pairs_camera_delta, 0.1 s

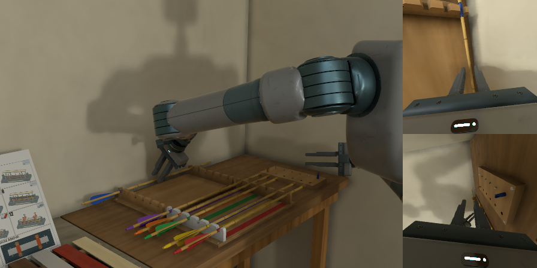R 435 102 1684, -90 2 44, -5 99 -13, 25. L -168 163 1611, -44 70 57, -60 -70 39, 26. Base. Camera 581, 0 -97 -23

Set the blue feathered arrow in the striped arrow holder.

R: position x=+0 y=+0 z=+0 rotation rx=+0.0 ry=+0.0 rz=+0.0 | L: position x=-12 y=+19 z=+16 rotation rx=+0.0 ry=+0.0 rz=+0.1 | base forward=+0 left=+0 turn_left=+0.0
